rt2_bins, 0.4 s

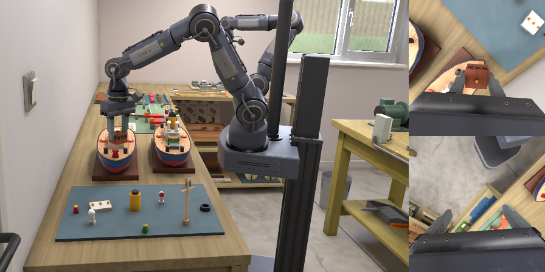R 228 -420 324, 0 1 -100, 43 90 1, 110. L 484 350 171, 0 0 -100, 49 87 0, 45. Base. Camera 4 1571 563, 15 -95 -28, -98 -17 6

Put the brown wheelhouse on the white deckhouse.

0 128 128 128 128 128 128 0 143 95 133 127 128 70 174 128 128 128
